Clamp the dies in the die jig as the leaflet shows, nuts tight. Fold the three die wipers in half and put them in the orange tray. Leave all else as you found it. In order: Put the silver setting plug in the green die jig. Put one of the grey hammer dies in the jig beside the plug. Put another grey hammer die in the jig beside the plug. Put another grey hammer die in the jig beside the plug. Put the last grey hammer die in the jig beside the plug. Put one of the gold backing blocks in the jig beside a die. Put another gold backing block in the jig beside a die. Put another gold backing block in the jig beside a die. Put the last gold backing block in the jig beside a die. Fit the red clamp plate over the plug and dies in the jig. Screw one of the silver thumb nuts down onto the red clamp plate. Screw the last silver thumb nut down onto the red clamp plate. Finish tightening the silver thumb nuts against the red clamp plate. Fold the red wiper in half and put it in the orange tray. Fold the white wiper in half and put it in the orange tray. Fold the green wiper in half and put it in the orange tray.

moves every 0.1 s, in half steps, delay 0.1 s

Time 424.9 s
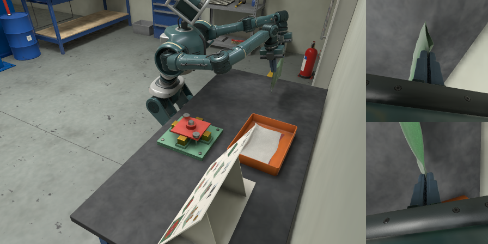C536 R618657575527596500584476452003e543628537 L642657620514596477588477458002e608633697

B499493498
B499489497
B498485496
B498481495
B497478494
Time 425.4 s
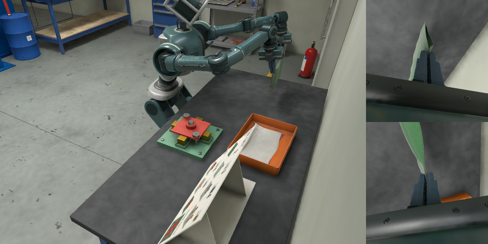C536 R615657569527596500584477451003e539628531 L640657614514596477587477457002e606633690

B497474493
B497471492
B497468491
B496466491
B496465490
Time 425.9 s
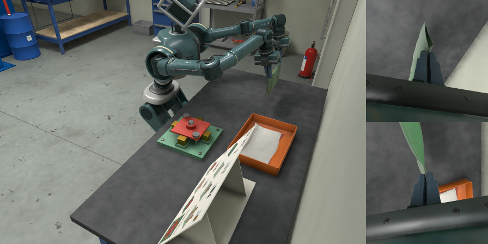C536 R605657553527596499582477448003e527628516 L631657597513596477586477454002e599633674

B495463490
B495462489
B495460489
B496460489
B496461490
